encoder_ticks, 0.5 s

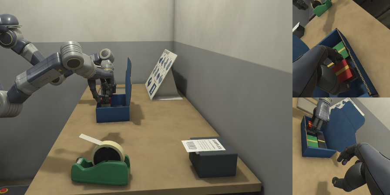R joints 36 53 -23 71 69 -94 -55, 583 -247 166, 14 22 -97, 51 82 26, 40, tips 15 19 125, 24 74 125, 6 74 126, -10 40 66, -21 39 59. L joints -2 51 -7 56 42 -97 -72, 573 49 62, 0 1 -100, -5 100 1, 45, tips 16 -16 124, 24 -76 125, 7 -76 125, -10 -42 56, -22 -42 51. Torso joints 530. Base. Camera 671 -1208 422, 8 96 -27, 100 -9 -1
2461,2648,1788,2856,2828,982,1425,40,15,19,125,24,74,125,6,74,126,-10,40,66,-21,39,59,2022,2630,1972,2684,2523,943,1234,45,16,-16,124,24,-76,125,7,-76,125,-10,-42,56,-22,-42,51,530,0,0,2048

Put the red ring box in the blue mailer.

2461,2648,1788,2856,2828,982,1425,40,15,20,125,24,74,125,6,74,126,-10,40,66,-21,39,59,2024,2608,1971,2660,2520,980,1204,30,16,-28,122,24,-70,124,6,-71,124,-10,-43,55,-21,-41,52,530,0,0,2048
